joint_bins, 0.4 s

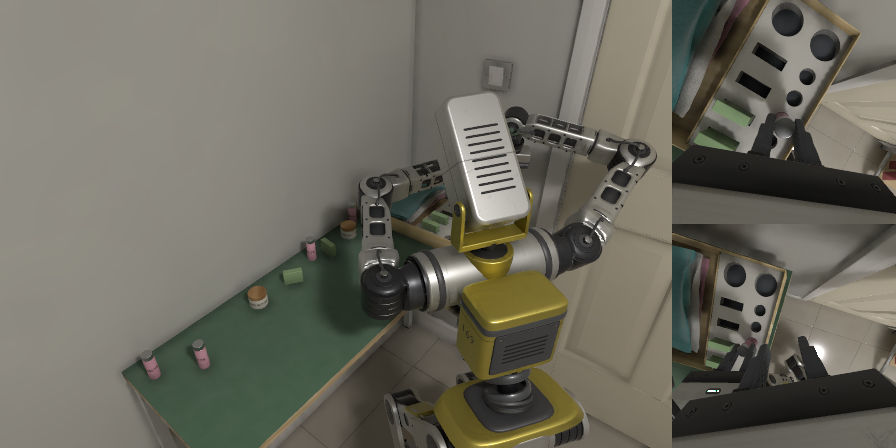R joints 128 58 -105 108 -76 98 -105, 420 -279 182, 16 -8 -98, -46 -89 -1, 40. L joints 100 -12 -91 69 87 -76 44, 450 -186 88, 27 -21 -94, -63 -78 0, 25. Torso joints 232. Base. Camera -637 465 886, 81 -18 -56, -26 -96 -6

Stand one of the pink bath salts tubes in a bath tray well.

128 128 128 128 128 128 128 92 128 128 128 128 128 128 128 81 128 128 128 128
